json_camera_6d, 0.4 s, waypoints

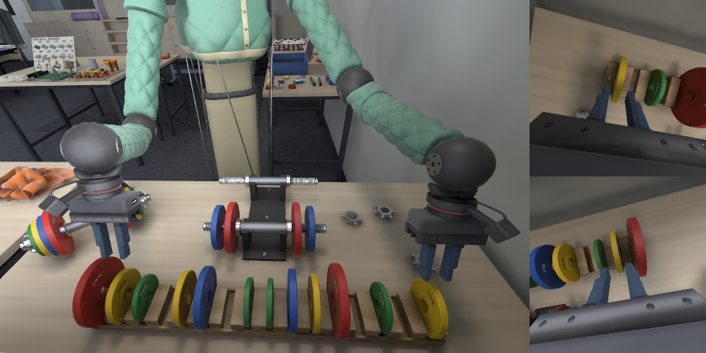R -298 149 489, 1 96 28, -100 0 6, 27. L 318 179 457, 2 96 28, -100 0 6, 27. Base. Camera 1365, -3 -80 -59
{"right": {"position": [-0.298, 0.149, 0.489], "rotation": [-0.061, 0.282, -0.957, -0.998, -0.005, 0.062], "gripper": 0.027}, "left": {"position": [0.318, 0.179, 0.457], "rotation": [-0.061, 0.284, -0.957, -0.998, -0.002, 0.063], "gripper": 0.027}, "base": [0.000, 0.000, 0.000]}

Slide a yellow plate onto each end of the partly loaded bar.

{"right": {"position": [-0.298, 0.165, 0.494], "rotation": [-0.061, 0.282, -0.957, -0.998, -0.005, 0.062], "gripper": 0.027}, "left": {"position": [0.317, 0.193, 0.461], "rotation": [-0.061, 0.284, -0.957, -0.998, -0.002, 0.063], "gripper": 0.027}, "base": [0.000, 0.000, 0.000]}
